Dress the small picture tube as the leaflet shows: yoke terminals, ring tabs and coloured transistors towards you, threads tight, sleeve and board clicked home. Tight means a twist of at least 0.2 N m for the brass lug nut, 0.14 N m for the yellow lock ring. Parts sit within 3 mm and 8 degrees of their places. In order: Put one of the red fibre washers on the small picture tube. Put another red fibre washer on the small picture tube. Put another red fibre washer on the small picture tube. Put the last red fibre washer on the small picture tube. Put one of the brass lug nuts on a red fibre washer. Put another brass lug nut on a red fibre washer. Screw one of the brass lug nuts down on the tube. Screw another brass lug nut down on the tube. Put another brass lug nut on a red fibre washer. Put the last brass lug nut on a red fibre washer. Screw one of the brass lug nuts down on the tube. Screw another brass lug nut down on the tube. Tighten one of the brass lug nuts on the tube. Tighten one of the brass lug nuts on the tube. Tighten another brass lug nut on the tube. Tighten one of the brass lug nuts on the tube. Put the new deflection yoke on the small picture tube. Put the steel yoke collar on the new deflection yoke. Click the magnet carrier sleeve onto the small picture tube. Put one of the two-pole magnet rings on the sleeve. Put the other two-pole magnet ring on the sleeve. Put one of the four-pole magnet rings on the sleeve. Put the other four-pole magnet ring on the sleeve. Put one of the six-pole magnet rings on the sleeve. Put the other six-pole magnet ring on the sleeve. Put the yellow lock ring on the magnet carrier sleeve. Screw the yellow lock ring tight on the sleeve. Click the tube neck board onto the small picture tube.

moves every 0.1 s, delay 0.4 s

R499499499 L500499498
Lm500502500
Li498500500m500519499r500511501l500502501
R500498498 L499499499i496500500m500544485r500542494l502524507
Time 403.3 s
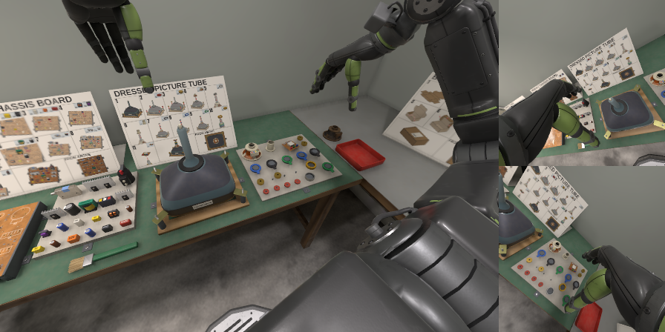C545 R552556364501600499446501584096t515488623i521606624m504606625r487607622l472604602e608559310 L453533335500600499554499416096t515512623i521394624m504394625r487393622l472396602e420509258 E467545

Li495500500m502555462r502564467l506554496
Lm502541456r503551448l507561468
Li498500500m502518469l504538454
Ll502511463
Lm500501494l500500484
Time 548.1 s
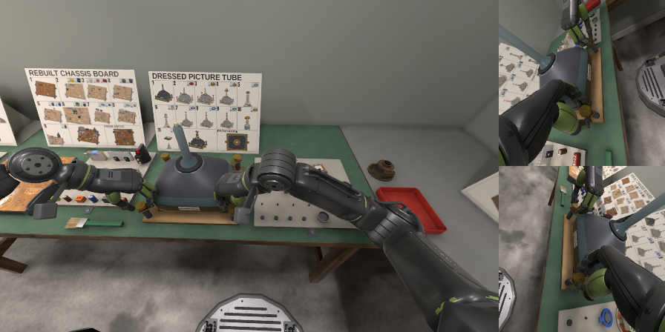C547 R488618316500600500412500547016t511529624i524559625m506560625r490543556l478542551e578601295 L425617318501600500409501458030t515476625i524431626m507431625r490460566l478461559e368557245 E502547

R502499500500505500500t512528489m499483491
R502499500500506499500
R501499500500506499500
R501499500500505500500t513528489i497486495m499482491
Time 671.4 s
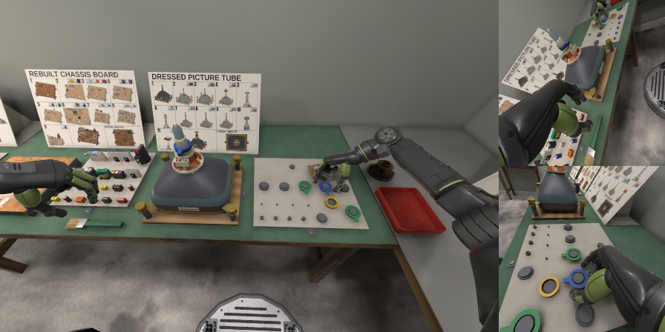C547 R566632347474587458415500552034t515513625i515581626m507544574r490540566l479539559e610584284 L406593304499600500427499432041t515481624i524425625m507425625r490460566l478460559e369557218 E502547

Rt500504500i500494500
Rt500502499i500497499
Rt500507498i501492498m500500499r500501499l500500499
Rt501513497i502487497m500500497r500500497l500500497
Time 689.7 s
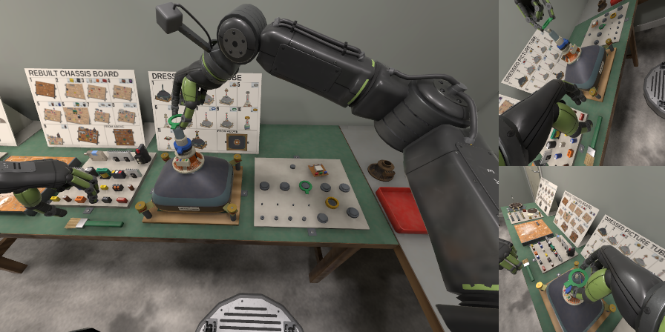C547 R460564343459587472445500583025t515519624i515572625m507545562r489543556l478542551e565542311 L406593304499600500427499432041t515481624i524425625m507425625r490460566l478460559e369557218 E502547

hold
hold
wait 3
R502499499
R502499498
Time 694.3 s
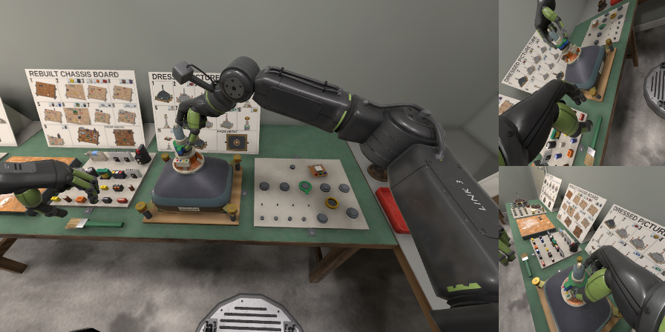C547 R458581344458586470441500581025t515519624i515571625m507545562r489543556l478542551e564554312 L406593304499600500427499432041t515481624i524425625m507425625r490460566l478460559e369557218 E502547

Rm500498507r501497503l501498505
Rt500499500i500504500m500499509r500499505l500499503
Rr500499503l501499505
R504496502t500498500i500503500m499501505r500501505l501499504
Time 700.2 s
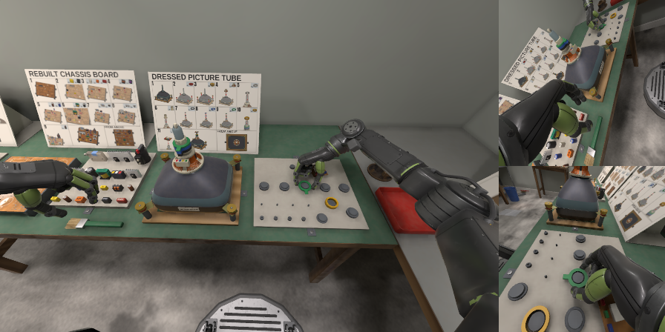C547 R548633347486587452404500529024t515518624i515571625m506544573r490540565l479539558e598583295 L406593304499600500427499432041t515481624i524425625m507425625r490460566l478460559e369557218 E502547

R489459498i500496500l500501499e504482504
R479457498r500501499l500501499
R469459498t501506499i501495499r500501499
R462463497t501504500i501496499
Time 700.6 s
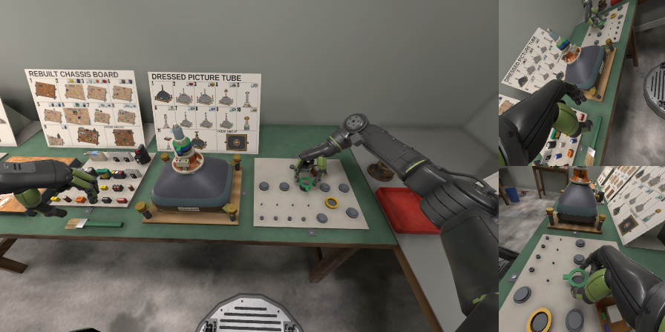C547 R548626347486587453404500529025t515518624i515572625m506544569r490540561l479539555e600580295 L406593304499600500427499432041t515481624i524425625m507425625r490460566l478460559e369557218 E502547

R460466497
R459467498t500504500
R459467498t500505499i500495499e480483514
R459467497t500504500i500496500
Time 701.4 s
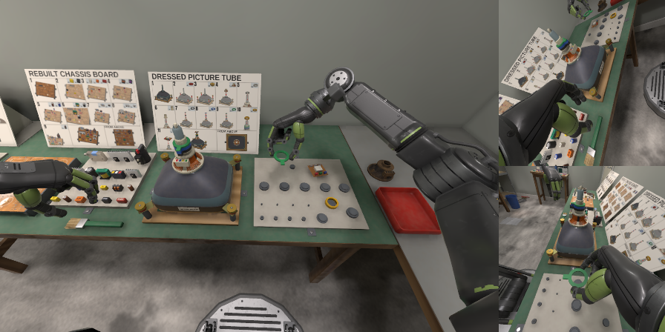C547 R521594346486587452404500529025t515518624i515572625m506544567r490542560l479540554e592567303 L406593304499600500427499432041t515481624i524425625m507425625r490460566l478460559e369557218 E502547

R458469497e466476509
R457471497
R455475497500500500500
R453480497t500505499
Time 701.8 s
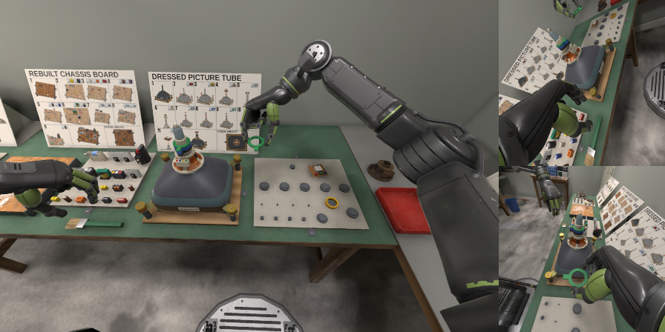C547 R503580345486587452404500529025t515518625i515572626m506544568r490542560l479540554e580560309 L406593304499600500427499432041t515481624i524425625m507425625r490460566l478460559e369557218 E502547

R454487497t500504499
R458492497e462481496
R466495497e468482495
R474497498e473487494
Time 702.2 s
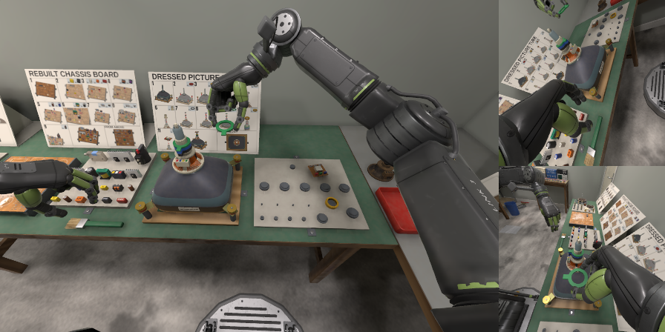C547 R484568345486587452404500529025t515518625i515572626m506544568r490542560l479540554e564551312 L406593304499600500427499432041t515481624i524425625m507425625r490460566l478460559e369557218 E502547

R482500498r500500499e480492495
R489500499e487495496
R494499499e491496498
R497499499e493497498
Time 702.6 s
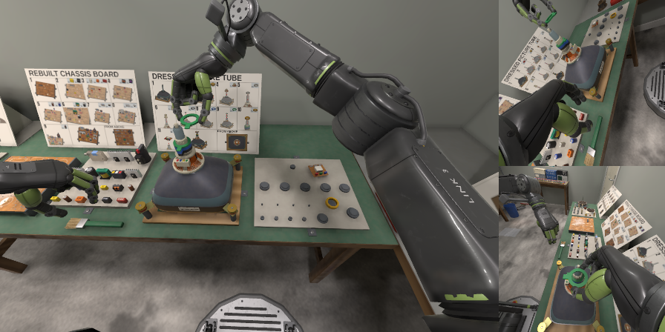C547 R464564344486587452404501529025t515518624i515572626m506544568r490542560l479540554e544542310 L406593304499600500427499432041t515481624i524425625m507425625r490460566l478460559e370557218 E502547

hold
hold
hold
hold
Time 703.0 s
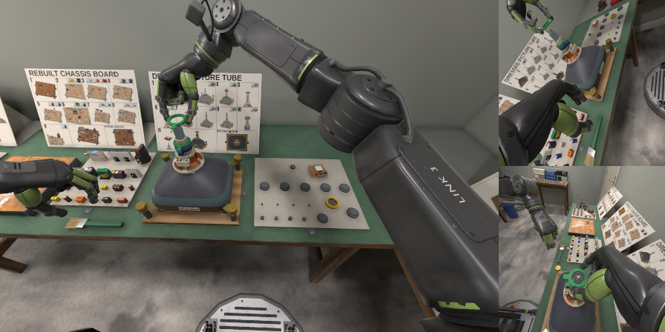C547 R459564344486587452404500529025t515518624i515572626m506544568r490542560l479540554e540540309 L406593304499600500427499432041t515481624i524425625m507425625r490460566l478460559e370557218 E502547

hold
R500501499498500500500
R499504500497500501500
R499508499497500501500
R500511499
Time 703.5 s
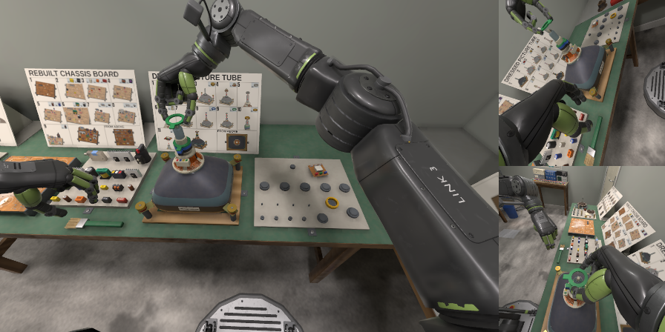C547 R459564344486587453404500529025t515518624i515572626m506544568r490542560l479540554e540540309 L406593304499600500427499432041t515481624i524425625m507425625r490460566l478460559e369557218 E502547

R501512499
R501512499
R501512499
R501511499
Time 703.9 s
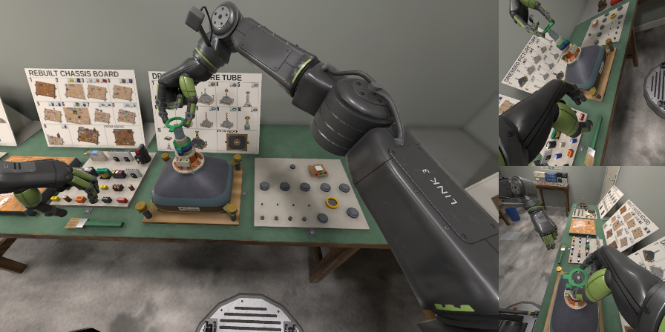C547 R458567344485585449404501529025t515518624i515572626m506544568r490542560l479540554e538542309 L406593304499600500427499432041t515481624i524425625m507425625r490460566l478460559e370557218 E502547

R501509499
R501505499
R501501499
hold
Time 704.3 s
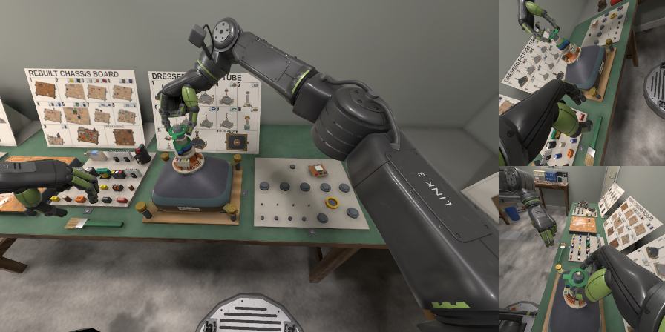C547 R458572344485585449404501529025t515518624i515572626m506544568r490542560l479540554e540545310 L406593304499600500427499432041t515481624i524425625m507425625r490460566l478460559e369557218 E502547

hold
R501500499
R501502499
R501503499
R502503499
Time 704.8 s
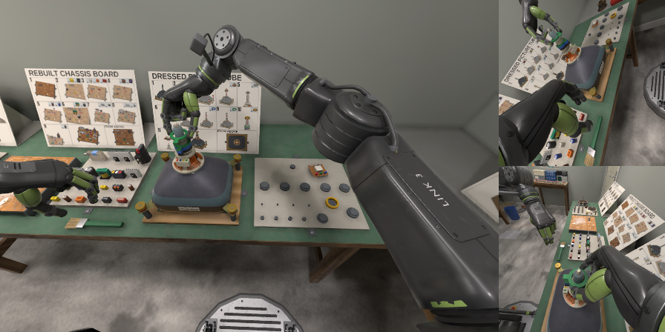C547 R458575344485585449404501529025t515518624i515572626m506544568r490542560l479540554e540547310 L406593304499600500427499432041t515481624i524425625m507425625r490460566l478460559e369557218 E502547

R502504499
R501504499
R501504499
R501503499
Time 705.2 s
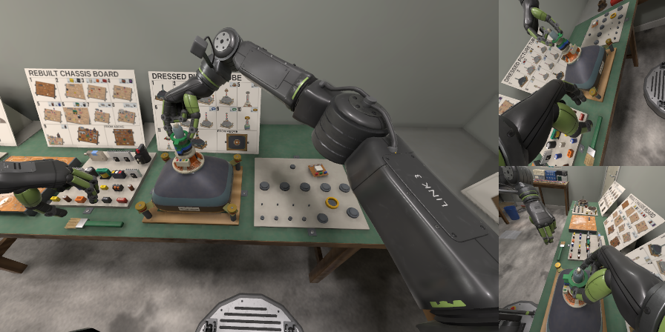C547 R458576344485585449404501529025t515518624i515572626m506544568r490542560l479540554e541548311 L406593304499600500427499432041t515481624i524425625m507425625r490460566l478460559e370557218 E502547

R501503499
R501503499
R501503499
hold
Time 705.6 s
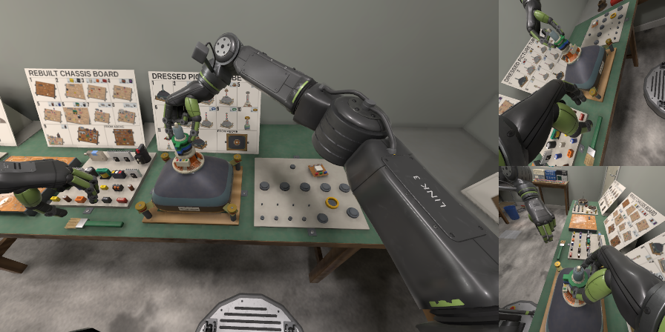C547 R458578344485585449404501529025t515518624i515572626m506544568r490542560l479540554e541549311 L406593304499600500427499432041t515481624i524425625m507425625r490460566l478460559e369557218 E502547

hold
hold
Rt499502500i500498500
Rt500499500i500499500
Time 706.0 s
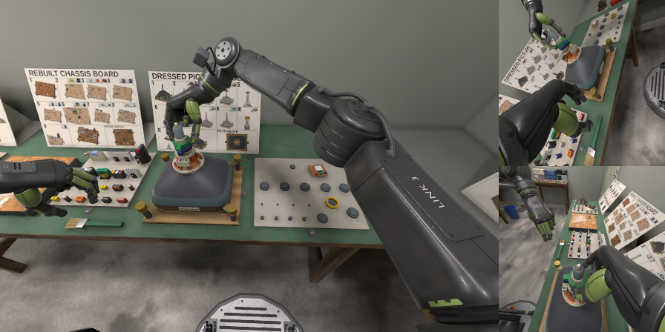C547 R458580344485585449404501529025t515518624i515572626m506544568r490542560l479540554e541550311 L406593304499600500427499432041t515481624i524425625m507425625r490460566l478460559e369557218 E502547

Rt500498500i500502500
Rt500496500i500504500
Rt500494500i500509500m500500502r500500502l500500501
Rt500496500i500507499m500500504l500500502
Rt500499500m500500505r500500503
Ri500501500l500500502
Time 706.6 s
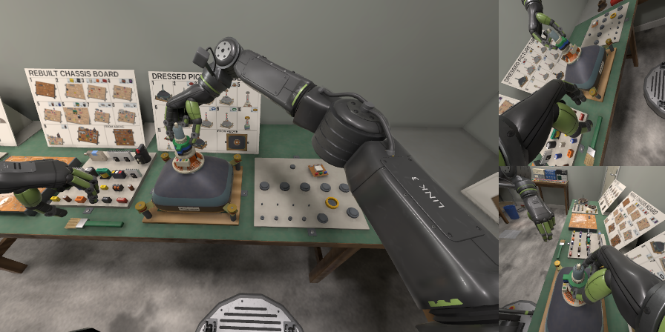C547 R458580344485585449404501529027t515517624i515573626m506544568r490542560l479540554e541550311 L406593304499600500427499432041t515481624i524425625m507425625r490460566l478460559e369557218 E502547

R501497499500502500500t500500501m500500502r500500502
R502495500501505500500t500499500m500500501r499500502l500500502
R503492501502508499500m500500501
R505490502502511499500r500500502e520487501
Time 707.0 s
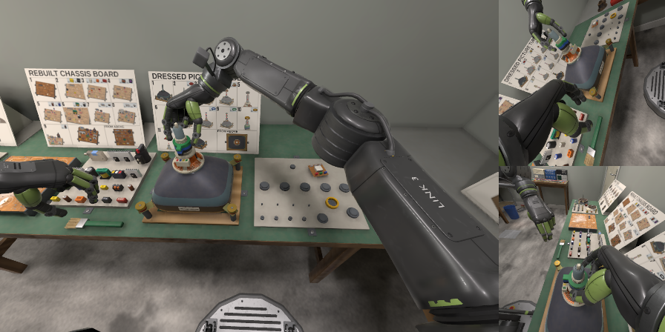C547 R458580344485585449404501529035t515512624i515581625m506544572r490541562l478540556e541550311 L406593304499600500427499432041t515481624i524425625m507425625r490460566l478460559e369557218 E502547

R508488506503514499500r500499501l500500501e523486501
R514489511503516499500r500499501e525485500
R521490513503518499500r500499501e530486499
R528493513503518499500l501499501e535486497
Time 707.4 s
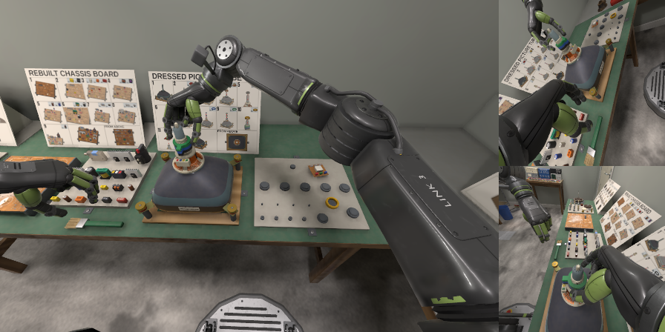C547 R458578345483586451406501535035t515512624i515581626m506544574r490541564l478540558e545549311 L406593304499600500427499432041t515481624i524425625m507425625r490460566l478460559e370557218 E502547

R537500508503515499500
R546509499501509500500
R551516491500505501500
R552519488499503501500e552509486
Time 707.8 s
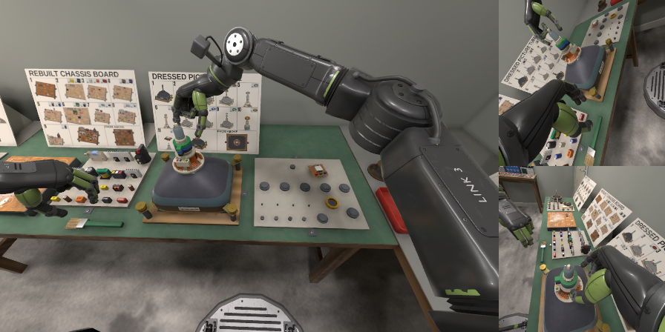C547 R463575349474588460417501556036t515512624i515581626m506544574r490540566l478540559e557543311 L406593304499600500427499432041t515481624i524425625m507425625r490460566l478460559e370557218 E502547

R552520488499502500500e548509483
R551519488499502500500e544510481
R551519488499502500500
R551519488499502500500
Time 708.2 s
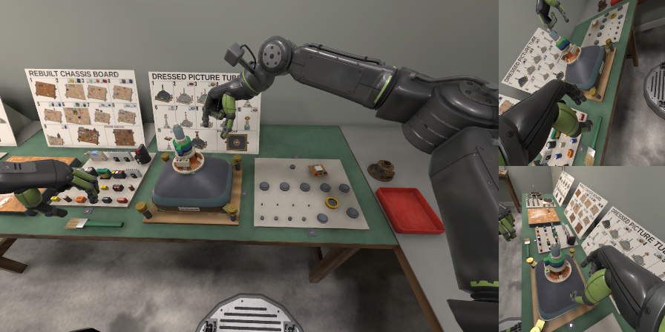C547 R484579350467589467428499569036t515512624i515581626m506544574r490540566l479539559e584543306 L406593304499600500427499432041t515481624i524425625m507425625r490460566l478460559e369557218 E502547

R551519489500503501500
R551520489499503501500e536511470
R551519488499502500500
R551519488499502500500
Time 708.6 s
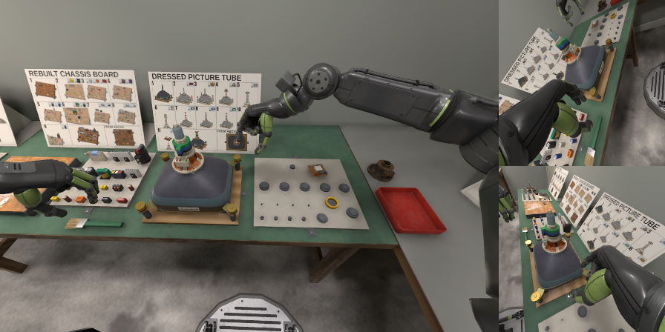C547 R503587345466588467430500572036t515512624i515581626m506544574r490540566l479539559e599547300 L406593304499600500427499432041t515481624i524425625m507425625r490460566l478460559e369557218 E502547

R551520488499502500500
R551520489499503501500
R551521489499503501500
R549524489499502500500e517506469
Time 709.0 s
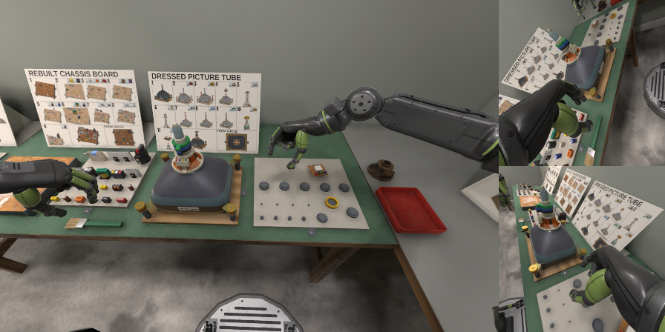C547 R525595340464588468434500575036t515512624i515581626m506544574r490540566l479539559e614552287 L406593304499600500427499432041t515481624i524425625m507425625r490460566l478460559e369557218 E502547

R544528490500501500500
R538531492500501500500
R530530494
R521526496
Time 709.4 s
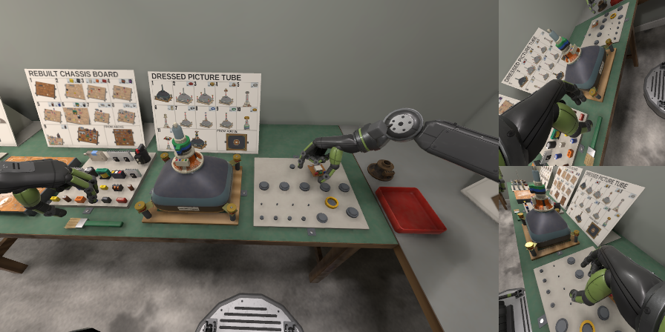C547 R547604335461587469437500578036t515512624i515581626m506544574r490540566l479539559e625558271 L406593304499600500427499432041t515481624i524425625m507425625r490460566l478460559e369557218 E502547

R513521497
R508515499
R504509500
R501506500
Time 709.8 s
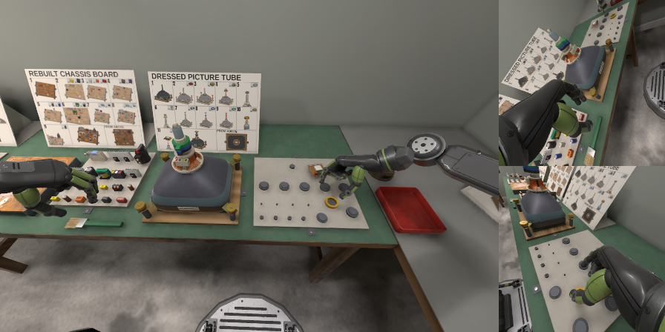C547 R563617331461587469438500579036t515512624i515581626m506544574r490540566l479539559e629562262 L406593304499600500427499432041t515481624i524425625m507425625r490460566l478460559e369557218 E502547

hold
hold
hold
hold
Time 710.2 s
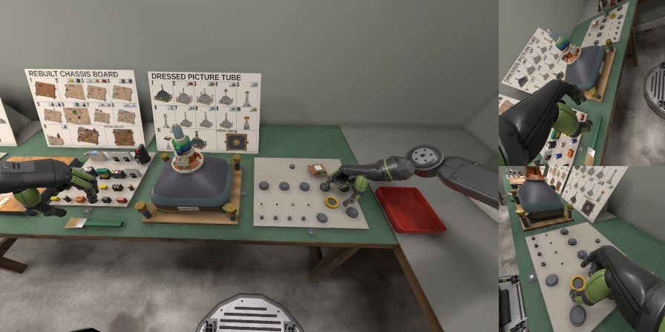C547 R567625331461587469438500579036t515512624i515581626m506544574r490540566l479539559e630564261 L406593304499600500427499432041t515481624i524425625m507425625r490460566l478460559e369557218 E502547

hold
hold
hold
hold
R499500501
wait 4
